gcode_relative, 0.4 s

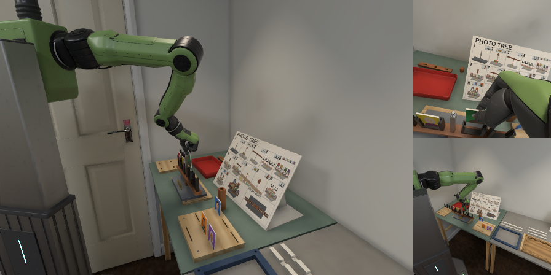R 299 -434 216, 28 14 -95, 32 -95 -5, 0, tips 14 36 124, 18 48 125, 7 44 66, -10 38 59. Base. Camera -619 -702 558, 94 19 -28, 19 -98 -3

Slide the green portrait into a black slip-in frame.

G91 G1 X-0.3 Y-0.5 Z-3.7
